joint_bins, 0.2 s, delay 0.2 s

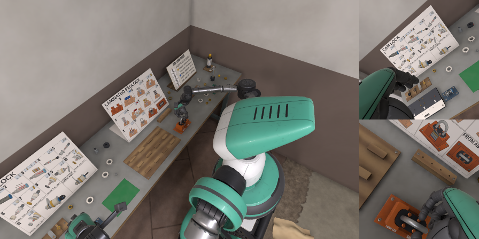R joints 78 60 -81 97 75 -73 41, 498 -265 79, -42 7 -90, 90 -3 -43, 10, tips 18 28 107, 18 64 108, 7 44 68, -10 40 60, -22 41 54. L joints -1 67 63 114 81 -111 3, 328 498 381, 0 0 -100, -100 0 0, 96, tips 15 12 123, 21 -106 124, 4 -106 125, -13 -107 122, -28 -104 102. Torso joints 252. Base. Camera 13 464 1127, 37 -52 -77, -82 -57 0

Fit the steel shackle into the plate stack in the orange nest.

138 130 125 130 134 123 128 38 127 124 128 127 133 128 128 128 128 128 128 129 128 128 129 128 127 128 128 128 128 128 255 128 128 128 128 128 128 128 128 128 128 128 128 128 128 128 129 128 128 128
